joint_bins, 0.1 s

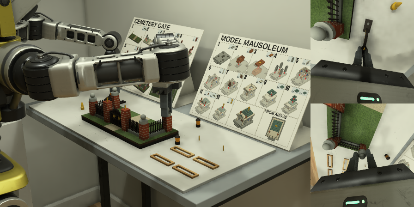R joints 96 41 -97 98 -86 86 116, 460 -172 89, 0 0 -100, 86 51 0, 24. L joints 93 35 -103 85 93 -79 -129, 503 176 39, 0 0 -100, -2 100 0, 5. Torso joints 399. Base. Camera -445 -1271 618, 58 74 -33, 78 -63 -3

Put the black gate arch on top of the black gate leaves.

128 128 128 128 127 128 128 0 128 128 128 128 128 128 128 0 128 128 128 128
